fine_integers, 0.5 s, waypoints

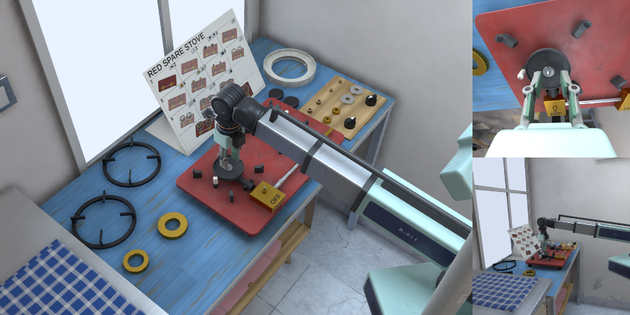R 542 508 110, 0 0 -100, 60 -80 0, 34. Base. Camera -433 630 1241, 65 -9 -75, -14 -99 0
54208,50843,10964,-29775,-10004,-44,3384,0,0,0

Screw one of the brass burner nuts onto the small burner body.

63950,35218,14288,-31252,-3418,31,3684,-18,6,-1
